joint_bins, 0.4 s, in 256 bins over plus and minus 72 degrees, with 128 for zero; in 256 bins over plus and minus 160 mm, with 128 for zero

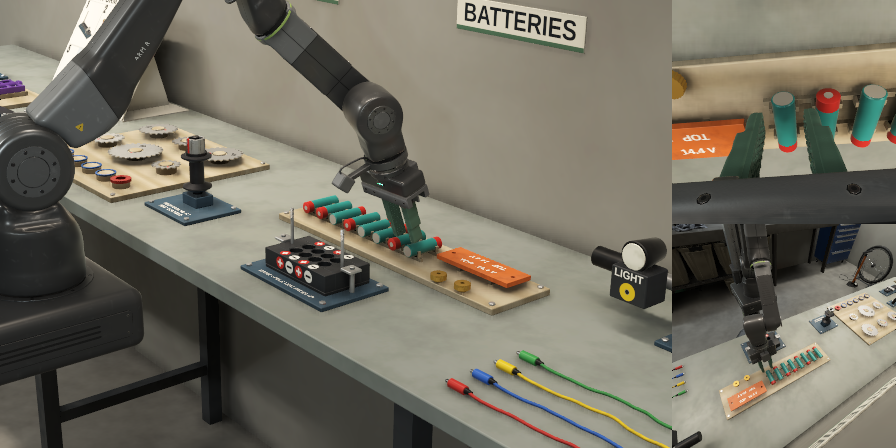R joints 13 49 83 9 28 -20, 628 -178 65, 34 0 -94, 0 100 0, 31. Torso joints 503. Camera -532 -1463 693, 58 74 -34, 79 -62 1

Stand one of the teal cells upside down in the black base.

128 131 128 129 125 127 71 128
